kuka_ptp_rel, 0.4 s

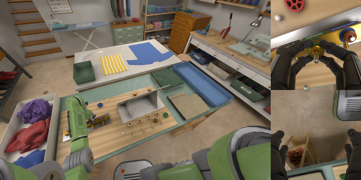R joints 85 -48 83 74 125 141 -50, 106 -496 159, 0 0 -100, 0 100 0, 126, tips 18 -74 147, 18 74 147, -18 74 147, -18 -74 147. L joints 17 -16 57 62 133 129 -156, 459 312 89, 0 0 -100, -5 -100 0, 13, tips 19 15 146, 18 -14 146, -18 -12 146, -18 13 146. Torso joints 806. Base. Camera 108 -8 829, 64 -7 -76, -10 -99 0

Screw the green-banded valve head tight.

L: PTP_REL {A1 0.11, A2 -0.11, A3 -0.04, A4 0.11, A5 -0.04, A6 0.04, A7 0.17}
L: GRIP(33.2)
L: SET_thumb({thumb_x 0.7, thumb_y 16.9, thumb_z 3.5})
L: SET_index({index_x 0.0, index_y -22.3, index_z 5.7})
L: SET_middle({middle_x 0.0, middle_y -22.8, middle_z 5.3})
L: SET_ring({ring_x 0.0, ring_y 22.0, ring_z 5.0})
